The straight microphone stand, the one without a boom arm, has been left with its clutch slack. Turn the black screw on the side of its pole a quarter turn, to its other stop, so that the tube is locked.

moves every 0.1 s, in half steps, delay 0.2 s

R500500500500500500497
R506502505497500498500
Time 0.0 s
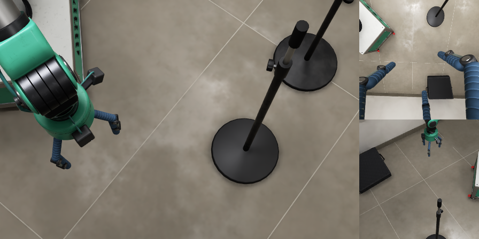C572 R445752323500600500599500512128e387596403

R515506513492498494492
R528512526484498488500
R540518534478498482486
R548522542475498480500
R553522546473496476494
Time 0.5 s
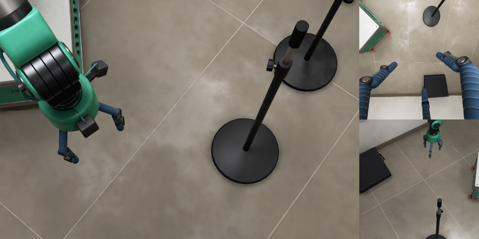C572 R451755329509599488599492514113e388593408

R558524547473496473500
R559524548471496472493
R561524549474496471500
R560526551474494471495
R561526549475494470500
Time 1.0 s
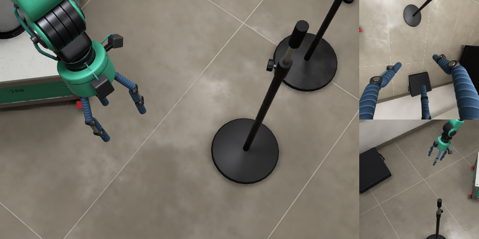C572 R465761340529590468595476520100e391592418

R565526554476494468493
R566522555479492468500
R564522551479488468494
R565524550482484467500
R564524549483482468494
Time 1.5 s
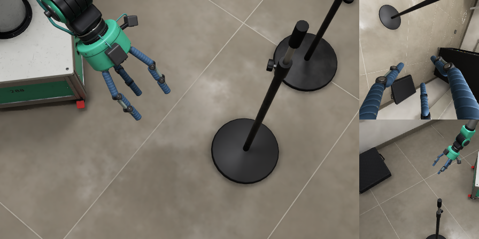C572 R481767352553572455585458532082e398600423

R563520546485480467500
R564522549487480466494
R564522549490478466500
R566522548490478466494
R572524547493480465500
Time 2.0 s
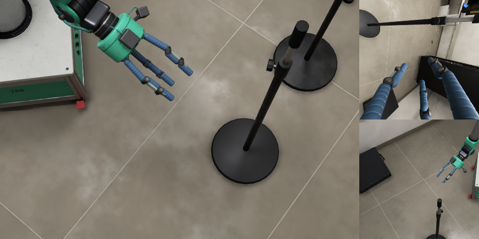C572 R497773365577548458564442550070e408616421

R574524548493480465500
R579522547494482464500
R584524548497482463500
R588522542499486464500
R585518529501490468500
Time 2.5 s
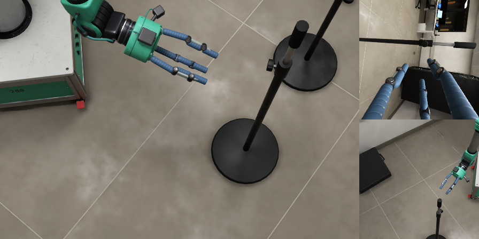C572 R517778377593521470536430562064e420640419

R576512521502492474500
R565508510500494480500
R549504501501498486500
R534502497
R518500496501500496500
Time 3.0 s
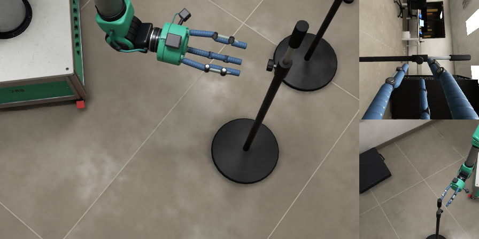C572 R536782381597501475517424563064e430659420

hold
hold
hold
R504500501502500501496
R521500498
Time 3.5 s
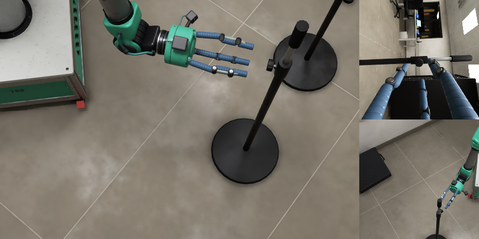C572 R537782381597500475516424563064e431661420

R541498495499500502491
R554500490499502502500
R555500488
R543500489
R529498491
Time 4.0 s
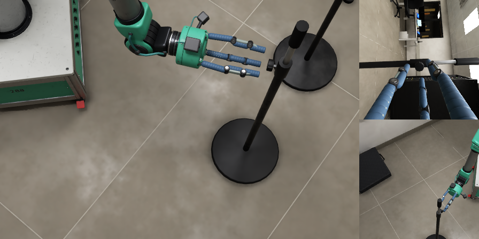C572 R547782379597500475516424562055e434663422

R515498496
R508500499500500500468
hold
R501498498
hold
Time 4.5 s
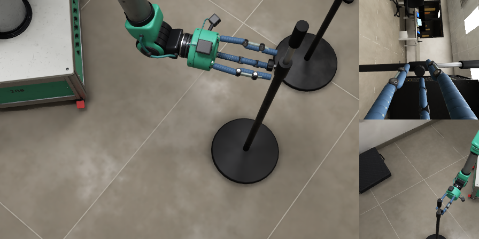C572 R552782378597500475517424562050e436665422

hold
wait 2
R499502502502500501492
hold
hold
R499502502532500493500
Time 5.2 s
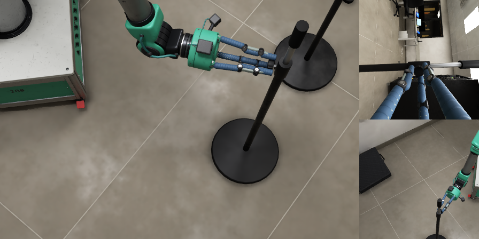C572 R552781378597500475516423562028e436664422

R499502502565500482500
R499502502588500477500
R499502502599500475500
R499502502606500473500
R499502502606500473500
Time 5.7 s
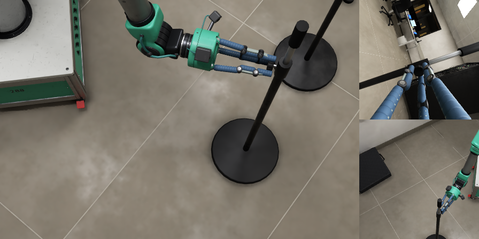C572 R552781378597500475505402520028e436664422

R500502503603500473500
R500502503598500474500
R500502503581500480500
R500502503561500485500
R500502503536500491500
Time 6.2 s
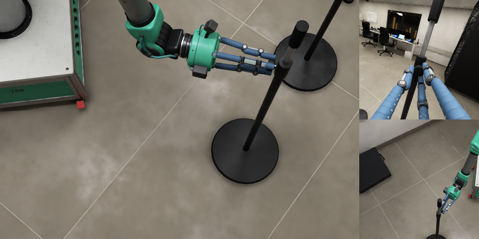C572 R552782378597500475483425436028e437664421

hold
hold
R500500503502500501529
hold
hold
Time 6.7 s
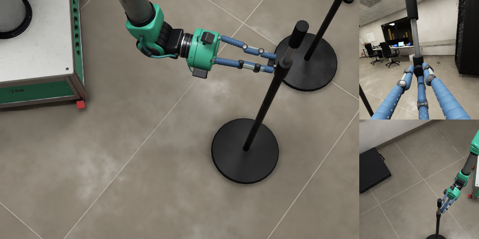C572 R552782378597500474479441422028e437664421

R499500502500498500500
R500498500
hold
R500498500500500500540
R482498504500500500540
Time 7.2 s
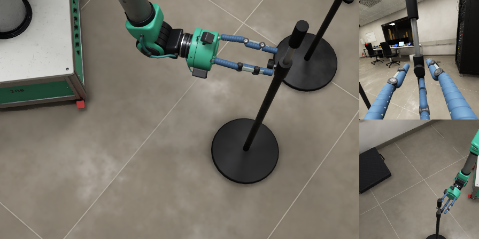C572 R552782378597500475480441422057e437664421

R457500511500500500540
R427500519500500500535
R409498523
R404498524
R412498523
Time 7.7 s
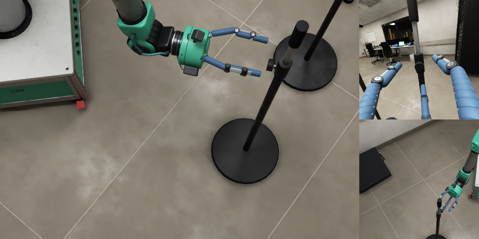C572 R539782382597501475480441421107e433660420

R433500518
R453498513
R474500506
hold
hold
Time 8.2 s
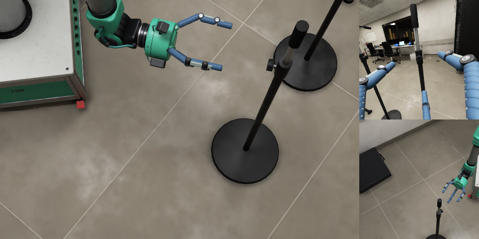C572 R523782386597501475480441421128e428656419

hold
hold
hold
hold
hold
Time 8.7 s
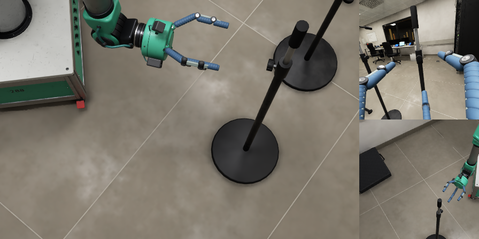C572 R523782386597500475480441422128e428657419

hold
hold
hold
hold
hold
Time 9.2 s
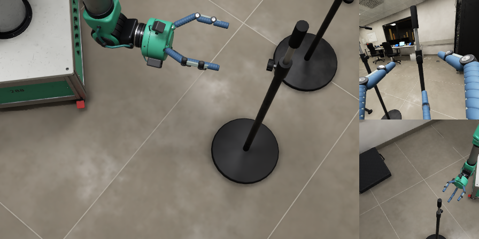C572 R523782386597500475480441422128e428657419

done
